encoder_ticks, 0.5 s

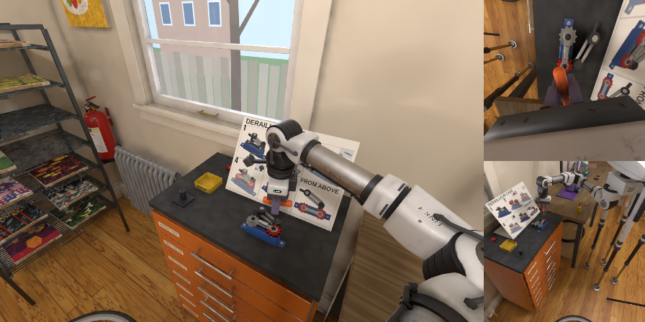R joints 74 98 -80 105 -80 96 -37, 694 -169 145, 1 0 -100, 94 -35 1, 15. Torso joints 688. Base. Head -8 33. Camera 258 -12 595, 83 -12 -55, -14 -99 0
2888,3161,1133,3244,1135,3146,1625,15,688,0,0,2048,1958,2424

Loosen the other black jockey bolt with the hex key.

2887,3148,1141,3241,1130,3161,852,0,687,0,0,2048,1958,2425
